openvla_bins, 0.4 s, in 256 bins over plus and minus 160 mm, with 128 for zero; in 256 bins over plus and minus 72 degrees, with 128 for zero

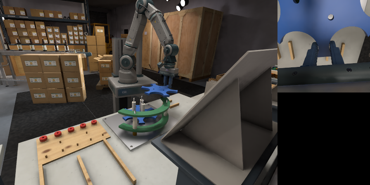R 187 -43 906, -2 94 35, -69 -27 67, 25. Base. Camera 470, 2 -93 -36

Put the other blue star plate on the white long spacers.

62 138 98 128 136 130 0 128 128 128
